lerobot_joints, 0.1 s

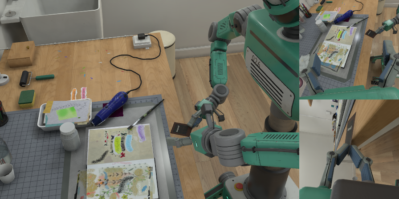R joints -11 57 121 127 -83 37 18, 303 -188 752, 85 51 -17, -15 -9 -99, 3. L joints 145 48 31 121 7 -27 95, 451 151 1093, 16 -84 -51, -98 -20 2, 116. Torso joints 294. Base. Camera 734 840 1851, -19 -74 -65, -96 29 -5
{"right_j1.pos": -10.9, "right_j2.pos": 57.1, "right_j3.pos": 121.0, "right_j4.pos": 127.1, "right_j5.pos": -82.5, "right_j6.pos": 36.9, "right_j7.pos": 17.7, "right_grip.pos": 2, "left_j1.pos": 144.7, "left_j2.pos": 48.1, "left_j3.pos": 31.4, "left_j4.pos": 120.9, "left_j5.pos": 6.8, "left_j6.pos": -26.8, "left_j7.pos": 94.7, "left_grip.pos": 100, "t1.pos": 294.3, "forward.pos": 0.0, "left.pos": 0.0, "turn_left.pos": 0.0}

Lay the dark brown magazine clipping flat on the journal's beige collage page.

{"right_j1.pos": -10.9, "right_j2.pos": 57.4, "right_j3.pos": 121.0, "right_j4.pos": 127.6, "right_j5.pos": -82.1, "right_j6.pos": 37.0, "right_j7.pos": 17.3, "right_grip.pos": 0, "left_j1.pos": 144.7, "left_j2.pos": 48.1, "left_j3.pos": 31.4, "left_j4.pos": 120.9, "left_j5.pos": 6.8, "left_j6.pos": -26.8, "left_j7.pos": 94.7, "left_grip.pos": 100, "t1.pos": 294.3, "forward.pos": 0.0, "left.pos": 0.0, "turn_left.pos": 0.0}
